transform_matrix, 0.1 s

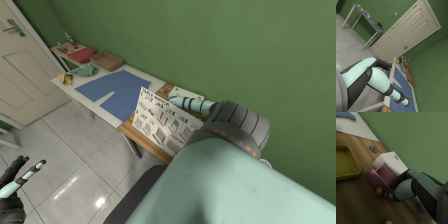R 377 -590 34, 4 -10 -99, 30 -95 11, 1, tips 13 33 104, 17 47 105, 4 46 105. L 407 108 363, 48 -88 1, -84 -46 29, 81, tips 13 10 103, 18 -89 104, 3 -89 105. Base. Head -51 50. Camera 64 -61 712, 36 -50 -79, -78 -63 4
right matrix: 0.953 0.301 0.039 0.377 0.303 -0.948 -0.101 -0.590 0.007 0.108 -0.994 0.034; gripper: 0.001; thumb: 0.013 0.033 0.104; index: 0.017 0.047 0.105; middle: 0.004 0.046 0.105
left matrix: 0.251 -0.839 0.483 0.407 0.151 -0.458 -0.876 0.108 0.956 0.293 0.012 0.363; gripper: 0.081; thumb: 0.013 0.010 0.103; index: 0.018 -0.089 0.104; middle: 0.003 -0.089 0.105
base: 0.000 0.000 0.000
head: -0.893 0.877

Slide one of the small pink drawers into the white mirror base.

right matrix: 0.958 0.285 0.034 0.381 0.286 -0.956 -0.069 -0.596 0.013 0.076 -0.997 0.037; gripper: 0.000; thumb: 0.017 0.072 0.078; index: 0.016 0.021 0.088; middle: 0.005 0.029 0.094
left matrix: 0.251 -0.839 0.483 0.407 0.152 -0.458 -0.876 0.108 0.956 0.293 0.013 0.363
